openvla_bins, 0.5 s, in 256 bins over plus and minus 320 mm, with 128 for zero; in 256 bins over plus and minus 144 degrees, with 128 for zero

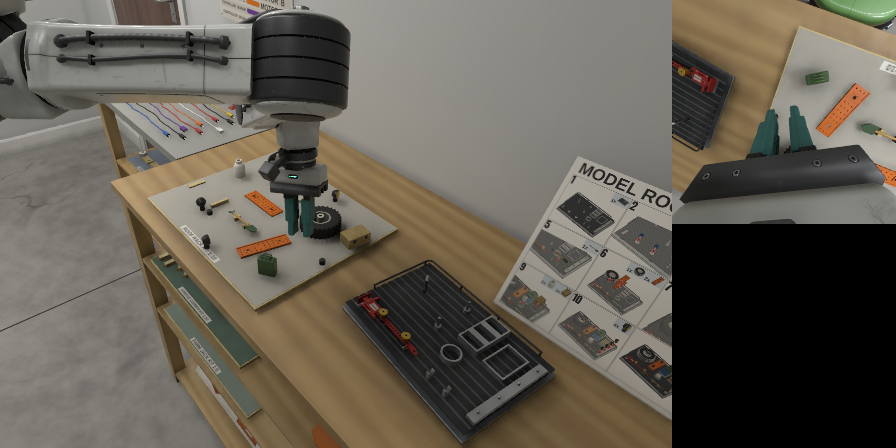R -67 8 889, 1 93 37, -95 -11 29, 19. Base. Camera 649, 3 -80 -60

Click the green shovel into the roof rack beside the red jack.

88 102 164 121 87 114 52 128 128 128
